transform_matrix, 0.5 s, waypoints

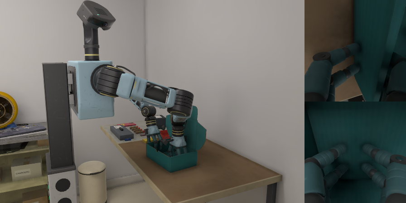R 457 -40 17, 0 -1 -100, -11 99 -1, 25, tips 19 -22 131, 19 19 130, -19 19 130, -19 -21 131. L 411 127 27, 4 -36 -93, 10 -93 36, 10, tips 19 25 129, 19 -1 127, -19 0 124, -19 25 130. Base. Camera -161 -1109 541, 40 90 -17, 91 -41 -1
right matrix: -0.994 -0.106 0.004 0.457 -0.106 0.994 -0.007 -0.040 -0.003 -0.008 -1.000 0.017; gripper: 0.025; thumb: 0.019 -0.022 0.131; index: 0.019 0.019 0.130; middle: -0.019 0.019 0.130; ring: -0.019 -0.021 0.131
left matrix: 0.995 0.095 0.036 0.411 0.102 -0.929 -0.356 0.127 0.000 0.358 -0.934 0.027; gripper: 0.010; thumb: 0.019 0.025 0.129; index: 0.019 -0.001 0.127; middle: -0.019 0.000 0.124; ring: -0.019 0.025 0.130
base: 0.000 0.000 0.000

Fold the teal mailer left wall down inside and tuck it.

right matrix: -0.994 -0.107 0.003 0.456 -0.107 0.994 0.000 -0.040 -0.003 0.000 -1.000 0.009; gripper: 0.027; index: 0.019 0.021 0.130; middle: -0.019 0.021 0.131
left matrix: 0.995 0.079 0.062 0.413 0.100 -0.819 -0.565 0.127 0.006 0.569 -0.822 0.030; gripper: 0.000; index: 0.019 0.002 0.125; middle: -0.019 0.001 0.123; ring: -0.019 0.024 0.130
